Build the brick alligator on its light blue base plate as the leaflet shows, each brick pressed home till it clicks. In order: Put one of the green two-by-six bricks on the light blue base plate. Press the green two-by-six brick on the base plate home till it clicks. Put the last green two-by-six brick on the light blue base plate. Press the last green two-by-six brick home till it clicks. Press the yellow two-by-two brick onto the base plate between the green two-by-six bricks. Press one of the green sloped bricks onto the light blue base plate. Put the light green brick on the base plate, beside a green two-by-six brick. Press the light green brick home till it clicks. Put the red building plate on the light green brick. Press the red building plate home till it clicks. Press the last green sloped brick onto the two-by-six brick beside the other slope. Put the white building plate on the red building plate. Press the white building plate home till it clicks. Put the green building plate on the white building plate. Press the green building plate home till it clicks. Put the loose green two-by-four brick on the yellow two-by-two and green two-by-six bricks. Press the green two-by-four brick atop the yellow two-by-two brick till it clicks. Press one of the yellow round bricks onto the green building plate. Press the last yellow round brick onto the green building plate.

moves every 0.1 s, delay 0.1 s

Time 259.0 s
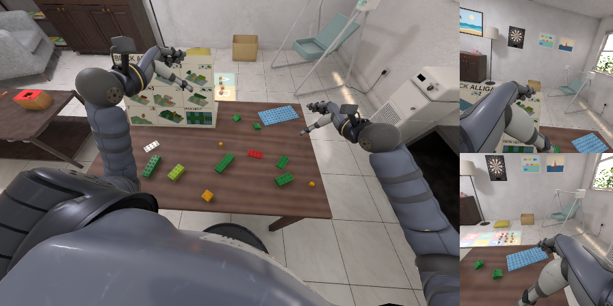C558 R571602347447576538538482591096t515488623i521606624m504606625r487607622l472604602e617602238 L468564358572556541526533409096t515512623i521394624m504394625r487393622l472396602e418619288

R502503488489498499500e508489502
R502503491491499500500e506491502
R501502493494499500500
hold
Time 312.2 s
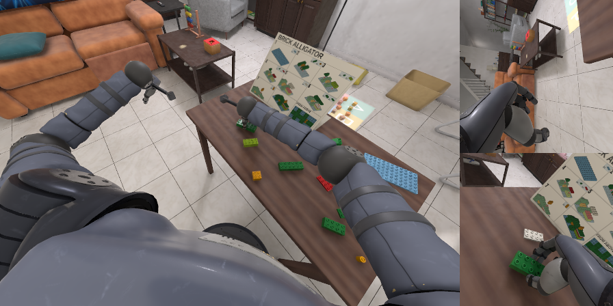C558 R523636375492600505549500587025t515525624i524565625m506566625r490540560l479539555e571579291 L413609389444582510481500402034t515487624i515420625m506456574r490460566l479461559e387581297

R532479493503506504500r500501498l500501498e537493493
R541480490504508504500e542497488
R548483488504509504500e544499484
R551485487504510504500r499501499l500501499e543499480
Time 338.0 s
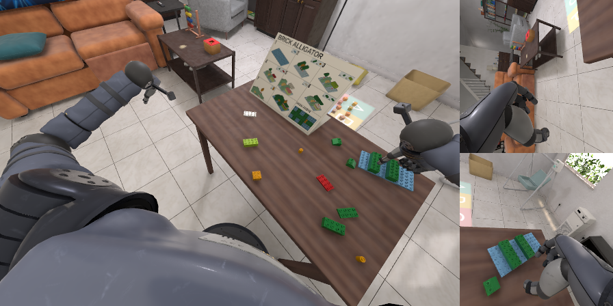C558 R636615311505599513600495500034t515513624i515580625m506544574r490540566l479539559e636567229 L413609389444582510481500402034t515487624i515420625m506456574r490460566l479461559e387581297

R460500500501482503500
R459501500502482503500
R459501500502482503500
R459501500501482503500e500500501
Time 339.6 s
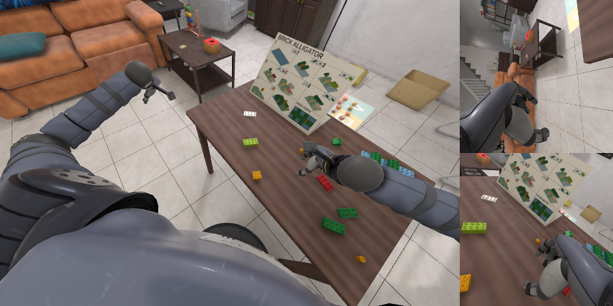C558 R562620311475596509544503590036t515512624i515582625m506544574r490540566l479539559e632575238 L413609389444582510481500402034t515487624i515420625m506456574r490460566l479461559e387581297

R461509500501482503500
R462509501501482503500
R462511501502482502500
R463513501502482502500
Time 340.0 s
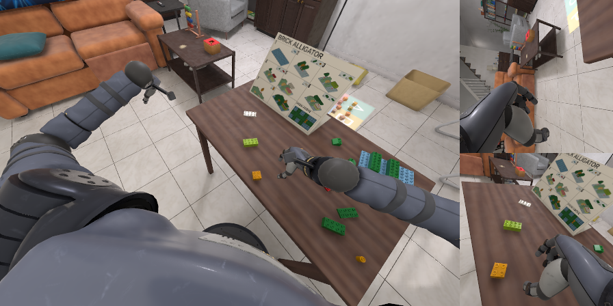C558 R545624310469595503518502598036t515512624i515582625m506544574r490540566l479539560e628579245 L413609389444582510481500402034t515487624i515420625m506456574r490460566l479461559e387581297

R466516500501483503500
R470518500501485503500
R480517500501490502500e492507508
R490515500501495501500
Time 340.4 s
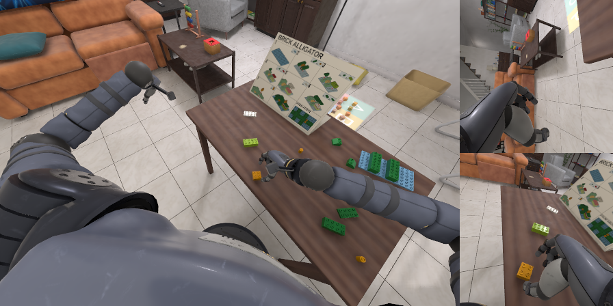C558 R530632310466594497492501600036t515512624i515582625m506544574r490540566l479539560e622585252 L413609389444582510481500402034t515487624i515420625m506456574r490460566l479461559e387581297

R497509500
hold
hold
R500505500t500506500i500496500
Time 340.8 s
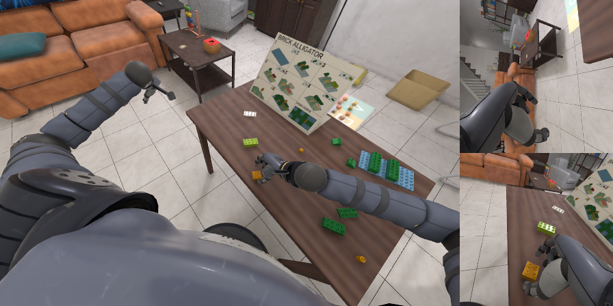C558 R529635310466594497491500600036t515512624i515582625m506544574r490540566l479539560e621586252 L413609389444582510481500402034t515487624i515420625m506456574r490460566l479461559e387581297

R499510500i500495500
R500511500i500495500
R500509500t500504500i500495500
R500506500t500503500
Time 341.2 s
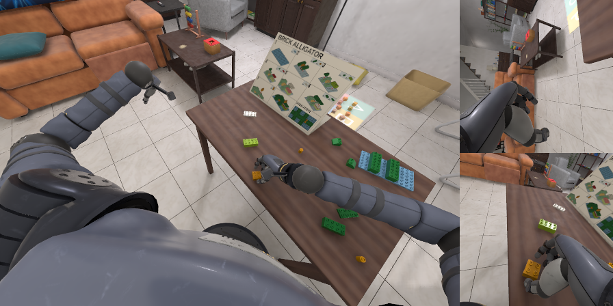C558 R529639310466594497491500600027t515518624i515576625m506544574r490540566l479539560e620588251 L413609389444582510481500402034t515487624i515420625m506456574r490460566l479461559e387581297

R500503500t500503500i500496500
Rt499503500i499496500
Rt499503500i499496500
Rt500504500i500496500
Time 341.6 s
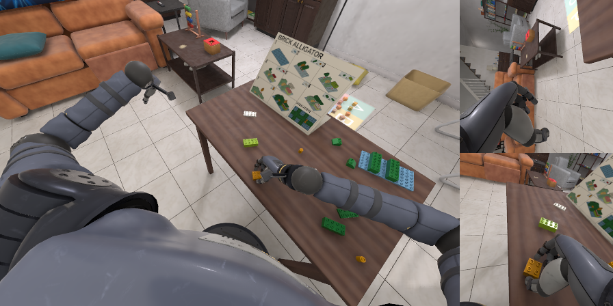C558 R529640310466594497491500600022t515521624i515572625m506544574r490540566l479539560e620589251 L413609389444582510481500402034t515487624i515420625m506456574r490460566l479461559e387581297

Rt500504500i500496500
Rt500504500i500496500
Rt500504500i500496500
Rt500504499i500495499
Rt501516496i502483495m500500498r500500498l500500498
Rt503527491i505473490m500500497r500500497l501500497
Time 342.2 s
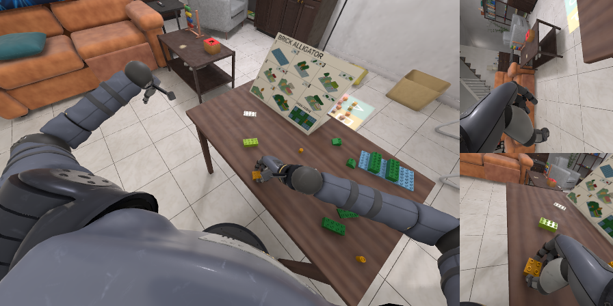C558 R529640310466594497491500600016t515525624i515568626m506544574r490540566l479539560e620589251 L413609389444582510481500402034t515487624i515420625m506456574r490460566l479461559e387581297

Rt503531489i505470488m500500497
Rt503532488i504470487m500500497r500500497l501501497
Rm500500497r500500497e496513492
Rt507530488m500500497l500500498e492526484
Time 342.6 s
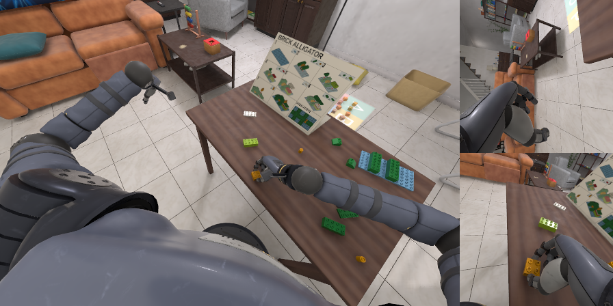C558 R529640310466594497491500600013t513527624i519566625m506544571r490540563l479539556e620589251 L413609389444582510481500402034t515487624i515420625m506456574r490460566l479461559e387581297

Rm500500497r500500497l500500498e489530481
Re486530480
Rm500500497r500501497l500501498e483530480
Re481530480
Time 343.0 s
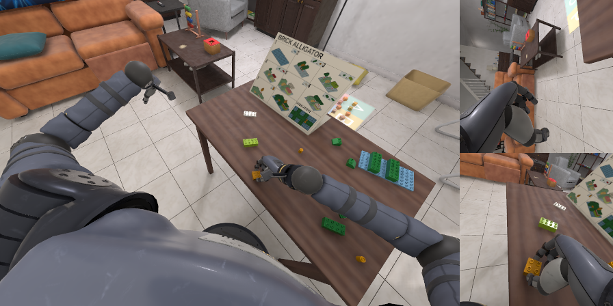C558 R529640310466594497491500600013t516527624i517567625m506544567r490540559l479540553e614604241 L413609389444582510481500402034t515487624i515420625m506456574r490460566l479461559e387581297

Ri504470488m500500497l500501498e478530481
Rm500501498r499501498e475529481
Re472528481
Re469526482
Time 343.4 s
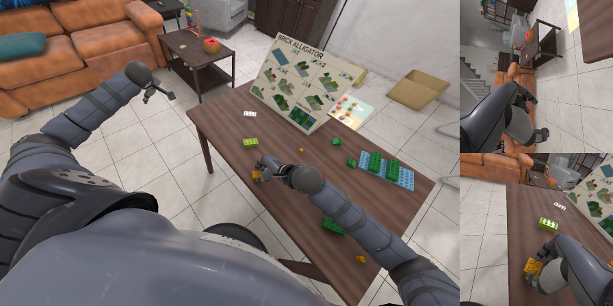C558 R529640310466594497491500600013t517527624i515567625m506544564r490541557l478541552e606614235 L413609389444582510481500402034t515487624i515420625m506456574r490460566l479461559e387581297

Rt502530489m500501499r500502499l500501500e466525483
Re471519486
hold
hold
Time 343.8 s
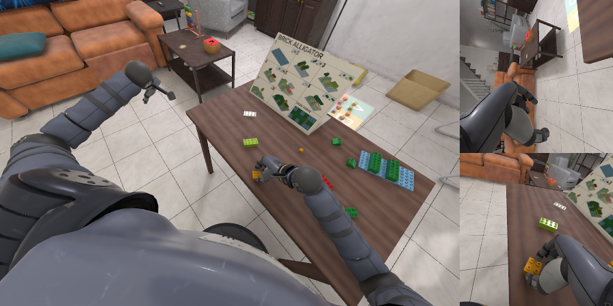C558 R529640310466594497491500600014t517527624i515567625m506545563r490543556l478542551e593624227 L413609389444582510481500402034t515487624i515420625m506456574r490460566l479461559e387581297

R501499500
R502494500
R504487500500501500500
R513480501500502500500t501530489
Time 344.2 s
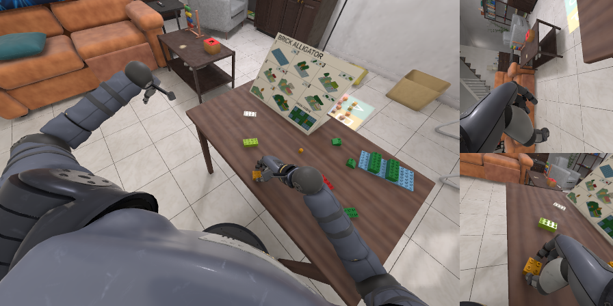C558 R529639310466594497491500600014t517527624i515567625m506545562r490543556l478542551e593624227 L413610389444582510481500402034t515487624i515420625m506456574r490460566l479461559e387581297

R524476502500504499500
R537476502500506499500
R546479502500506499500
R550482503500507499500
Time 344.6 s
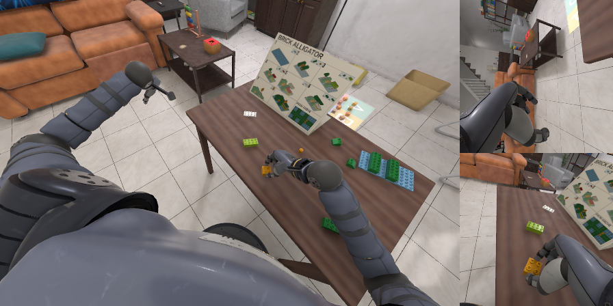C558 R540629311467594499497500600014t516527624i515567625m506545562r490543556l478542551e598621229 L413610389444582510481500402034t515487624i515420625m506456574r490460566l479461559e387581297

R551486503499508499500
R552490503499508499500
R552492503499507498500
R552493502500507498500
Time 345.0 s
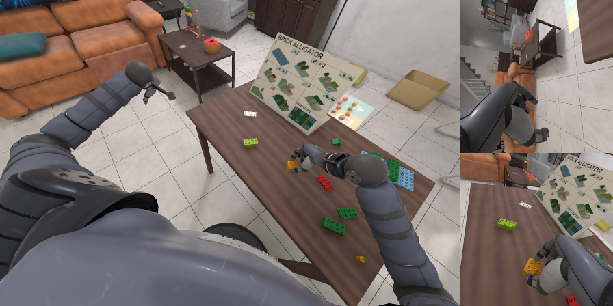C558 R562623313468595502508501600014t516527624i515567625m506545562r490543556l478542551e609614224 L413610389444582510481500402034t515487624i515420625m506456574r490460566l479461559e387581297

R553494503500508498500t501530488i506469487
R553496503500508498500
R553497503500508498500
R553498503499508499500e510490491
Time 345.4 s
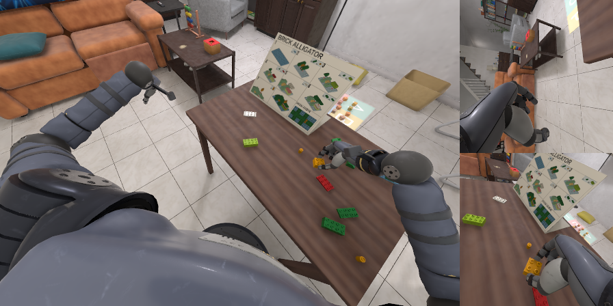C558 R588620315472596506521501598014t515527624i515567625m506545562r490543556l478542551e618606216 L413610389444582510481500402034t515487624i515420625m506456574r490460566l479461559e387581297

R553499503499508499500
R553499503500508498500
R553500503500508498500
R553502503500508498500
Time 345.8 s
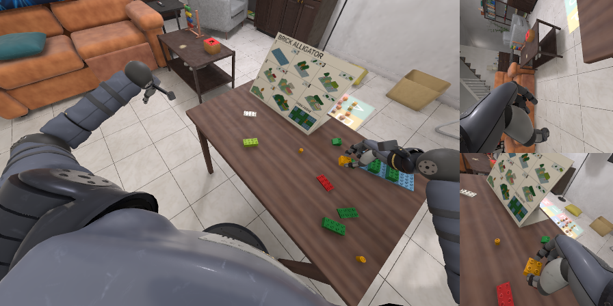C558 R611619316474596508533501595014t515527624i515567625m506545562r490543556l478542551e622601214 L413609389444582510481500402034t515487624i515420625m506456574r490460566l479461559e387581297

R552503503500508498500
R552505503500508498500
R553506503500508498500
R552509503499508498500
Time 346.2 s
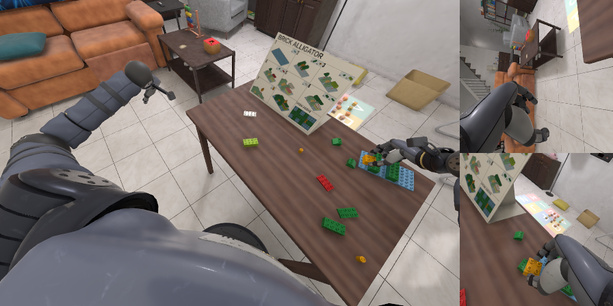C558 R635621318477597511544500590014t515527624i515567625m506545562r490543556l478542551e624598215 L413609389444582510481500402034t515487624i515420625m506456574r490460566l479461559e387581297

R550511503500507498500
R543514503500506499500
R534516502500506499500
R521515502
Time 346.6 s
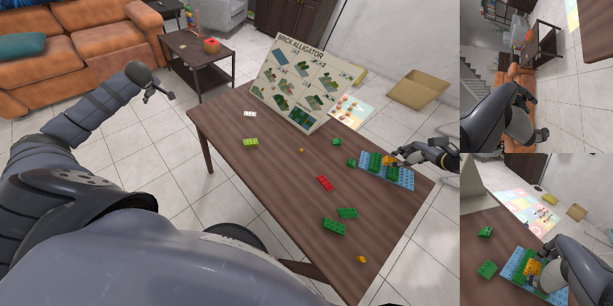C558 R655626319479597512552500585014t515527624i515567625m506545562r490543556l478542551e625597220 L413609389444582510481500402034t515487624i515420625m506456574r490460566l479461559e387581297

R510512501500502499500
R503507500500501499500
hold
R500500500
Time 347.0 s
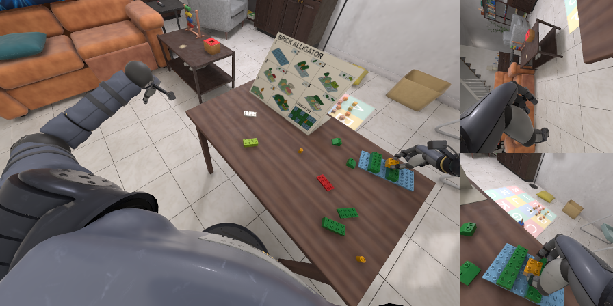C558 R660631319481597513555500584014t515527624i515567625m506545562r490543556l478542551e624598221 L413609389444582510481500402034t515487624i515420625m506456574r490460566l479461559e387581297

hold
hold
R498500501
R497500503500499499500
R497501503
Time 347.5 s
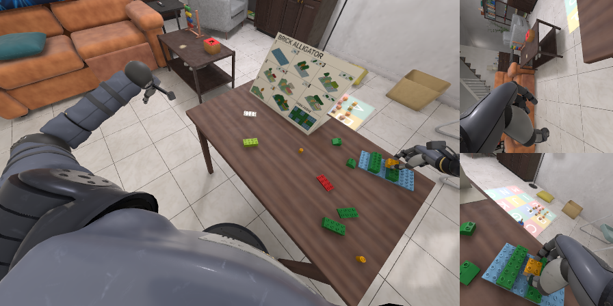C558 R659631320481597513555500584014t515527624i515567625m506545562r490543556l478542551e624598221 L413609389444582510481500402034t515487624i515420625m506456574r490460566l479461559e387581297

R498501503
R498504501
R499506500
R499504500
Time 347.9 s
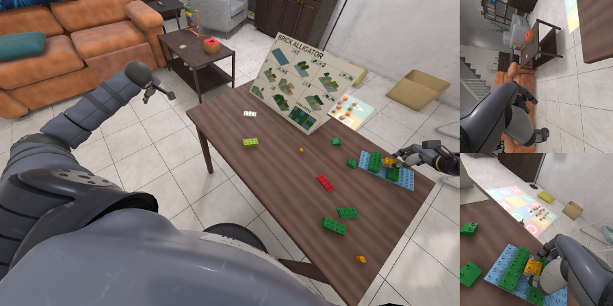C558 R659632321482598513554499584014t515527624i515567625m506545562r490543556l478542551e624598222 L413609389444582510481500402034t515487624i515420625m506456574r490460566l479461559e387581297

R499501501
R498501501
hold
R499502501501500501500
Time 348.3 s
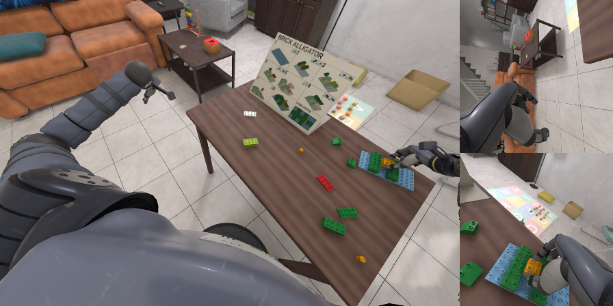C558 R658633321482598512554499584014t515527624i515567625m506545562r490543556l478542551e623599222 L413609389444582510481500402034t515487624i515420625m506456574r490460566l479461559e387581297

R499503501502500502500
R500505500503500504500
R502505499504500506500
R502505498504500506500
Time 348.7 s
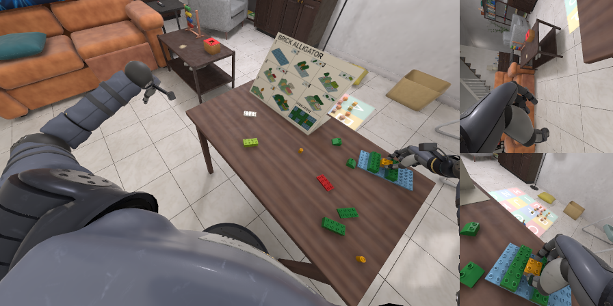C558 R658635321477596516554499584014t515527624i515567625m506545562r490543556l478542551e623600221 L413609389444582510481500402034t515487624i515420625m506456574r490460566l479461559e387581297

R502505498503500504500
R501505499
R501504500501500501500
hold
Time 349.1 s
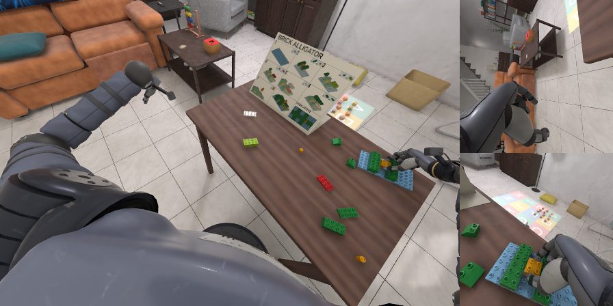C558 R658637321473594519554499584014t515527624i515567625m506545562r490543556l478542551e622601221 L413609389444582510481500402034t515487624i515420625m506456574r490460566l479461559e387581297

R501502501
R500502500
R499502498
R499502498
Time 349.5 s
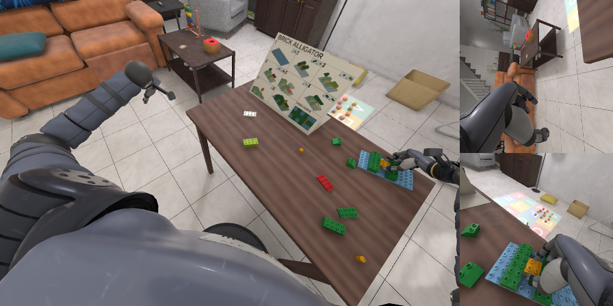C558 R658637321472594520554498584014t515527624i515567625m506545562r490543556l478542551e622601221 L413609389444582510481500402034t515487624i515420625m506456574r490460566l479461559e387581297

hold
hold
R500504499
R500506500
R500508500
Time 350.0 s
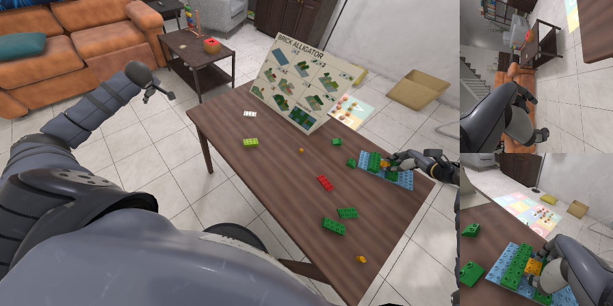C558 R658637321472594520554498584014t515527624i515567625m506545562r490543556l478542551e622601221 L413609389444582510481500402034t515487624i515420625m506456574r490460566l479461559e387581297

R500510500
R500512500500500501500
R500513500
hold
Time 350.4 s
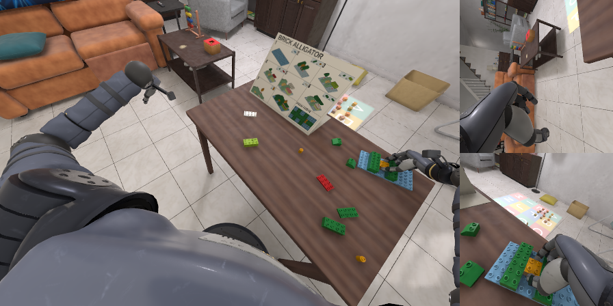C558 R659638321472594521554497584014t515526624i515566625m506545562r490543556l478542551e622602221 L413609389444582511481500402034t515487624i515420625m506456574r490460566l479461559e387581298

Rt501530489
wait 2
R500507500t500516496i503484495
R500504500500500500500t501500500i500499500
R500502500t500499500i500501500
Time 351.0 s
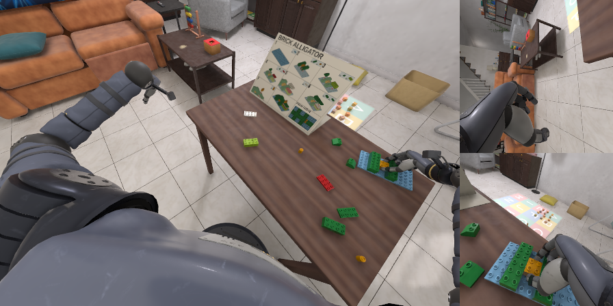C558 R659638321472594521554497584015t515526624i515566625m506545562r490543556l478542551e622602221 L413609389444582510481500402034t515487624i515420625m506456574r490460566l479461559e387581298

R500499500t500498500i500503500
R499492500t500497500i500504500
R498486501t500492500i500508500m500499503r500499502l500499501
R494481506501498501500t500487500i500512500m500498507r500497503l501498505
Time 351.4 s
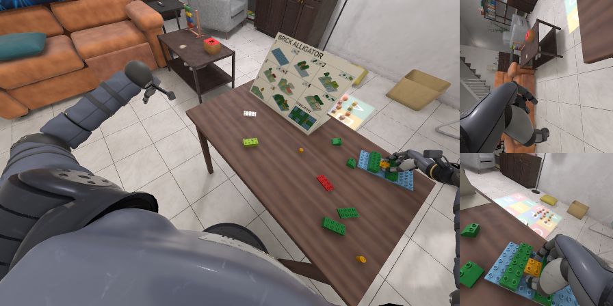C558 R658636321472594521554497584020t515522624i515570625m506545562r490543556l478542551e622601220 L413609389444582510481500402034t515487624i515420625m506456574r490460566l479461559e387581297

R488480512501495502500t500490500m500498507r500498506l500499503
R478483522500492503500i500506500m500499507r500499504l501499505
R470487530500490504500m500500505l501499504
R467492534501489505500r500500502
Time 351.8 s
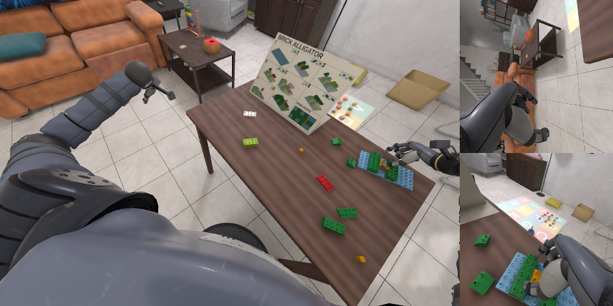C558 R651629328467592519547499588036t515511624i515582625m506543571r490541561l478540556e622599229 L413609389444582510481500402034t515487624i515420625m506456574r490460566l479461559e387581297

R466497534502489505500m500500502r500500502l500499502
R466501534502489505500m500500501r500500502l500500502
R467505533501489505500r500500502
R470510530501490504500r500500502
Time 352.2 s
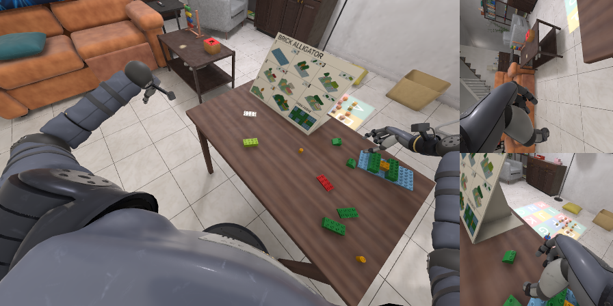C558 R637627341458589515533500594036t515511624i515582625m506543574r490540563l478539559e618599240 L413609389444582510481500402034t515487624i515420625m506456574r490460566l479461559e387581297

R474514526501492503500r500500502
R484514517501495502500
R493512508501497501500
R498507502
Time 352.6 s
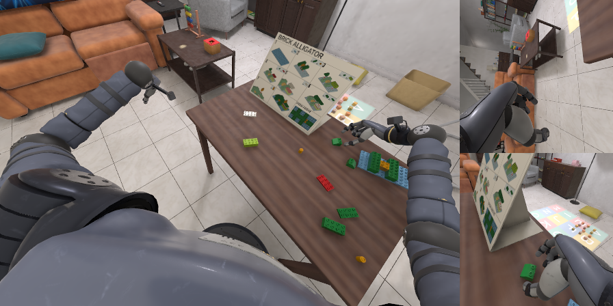C558 R626633352452587510521500598036t515511624i515582625m506543574r490540566l479539560e612599252 L413609389444582510481500402034t515487624i515420625m506456574r490460566l479461559e387581297

hold
R500500499
hold
R500501500t499505500i500496500
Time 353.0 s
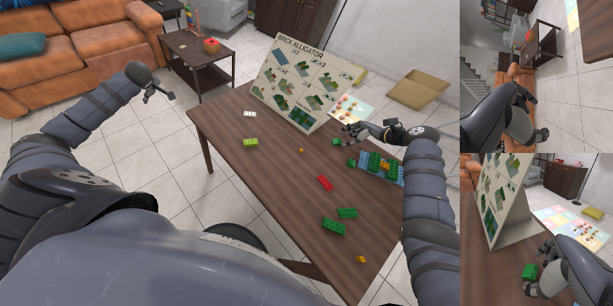C558 R626634352451587510520500598036t515511624i515582625m506543574r490540566l479539560e612599252 L413609389444582510481500402034t515487624i515420625m506456574r490460566l479461559e387581297

R499505500i500495500
R499510500t500505500i500495500
R499512500t500504500i500495500
R500510500t500503500i500495500
